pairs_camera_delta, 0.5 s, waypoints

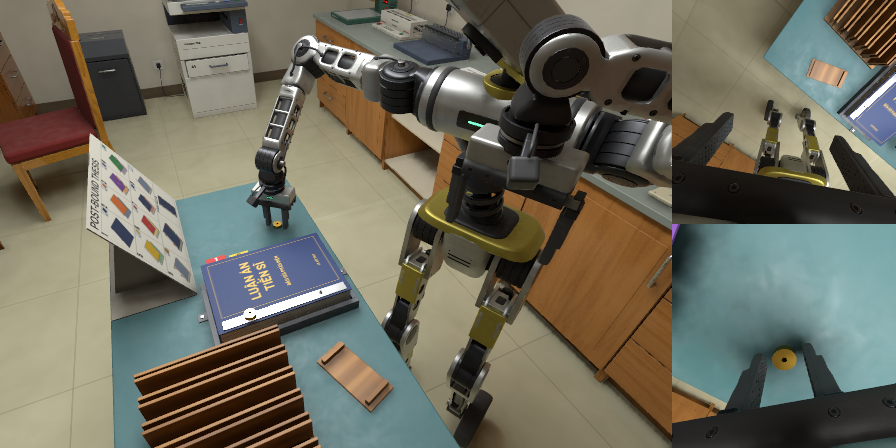R -171 -4 1158, 0 77 64, -96 -18 21, 42. L 201 9 495, -1 77 64, -77 -41 48, 110. Base. Camera 755, 1 -77 -64

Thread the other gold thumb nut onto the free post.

R: position x=+0 y=+2 z=+1 rotation rx=-0.1 ry=+0.0 rz=+0.1 grip=-40 | L: position x=+0 y=+0 z=+0 | base forward=+0 left=+0 turn_left=+0.0
